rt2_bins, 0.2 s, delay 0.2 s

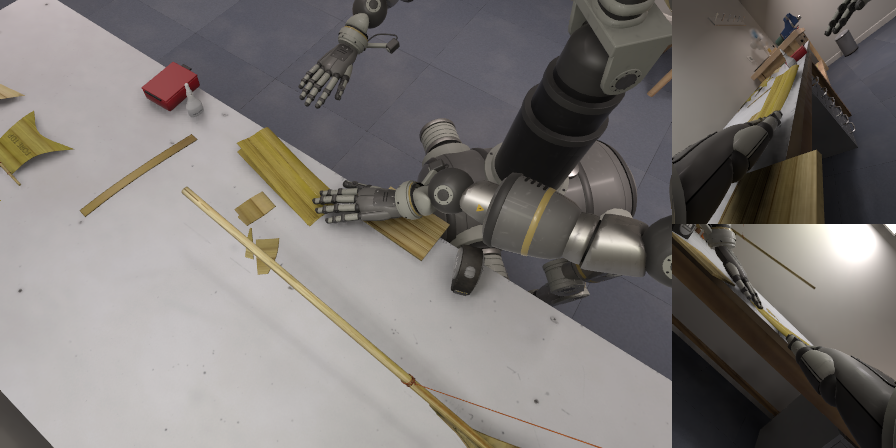R 477 -147 730, 27 30 -91, 61 68 41, 23, tips 46 87 62, 22 118 85, 3 129 85, -15 122 82, -33 103 71. L 461 140 715, 24 -8 -97, -92 31 -26, 28, tips 46 -87 63, 22 -123 79, 3 -132 81, -15 -123 80, -34 -103 72. Camera 578 566 1466, -8 -48 -87, -99 14 1

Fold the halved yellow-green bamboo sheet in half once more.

0 128 128 128 128 128 128 181 128 128 128 128 128 128 128 128 128 128 128 128 128 128 128 127 127 125 129 128 115 214 128 128 128 128 128 129 129 129 130 128 129 129 128 128 128
